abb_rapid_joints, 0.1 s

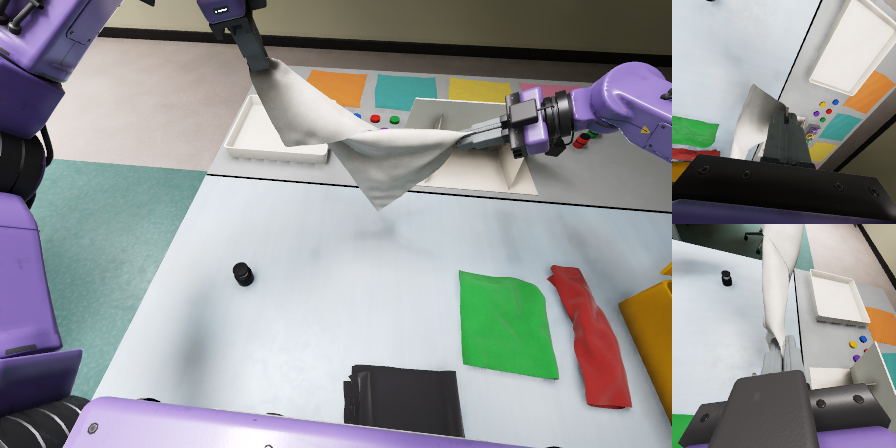R joints 119 56 59 87 -3 -65 -83, 584 -181 329, 17 82 -54, 92 7 40, 6. L joints 109 35 106 75 -40 -129 9, 590 177 455, 28 -13 -95, 95 19 25, 3. Torso joints 717. Base. Head 6 54. Camera 123 7 683, 58 6 -81, 10 -100 0
T_ROB_R: MoveAbsJ [118.6,56.4,59.2,87.4,-2.7,-65.4,-82.8], vmax, fine, tool0;
T_ROB_R: g_MoveTo 5.7;
T_ROB_L: MoveAbsJ [109.2,34.8,105.9,75.1,-40.4,-128.6,9.2], vmax, fine, tool0;
T_ROB_L: g_MoveTo 3.1;
Set_torso [717.2];
Set_base [0.0,0.0,0.0];
Set_head [5.7,54.4];

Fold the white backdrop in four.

T_ROB_R: MoveAbsJ [120.7,51.6,59.4,79.0,-1.6,-74.0,-80.3], vmax, fine, tool0;
T_ROB_R: g_MoveTo 0.0;
T_ROB_L: MoveAbsJ [104.1,36.2,109.6,75.8,-46.6,-125.2,1.5], vmax, fine, tool0;
T_ROB_L: g_MoveTo 6.1;
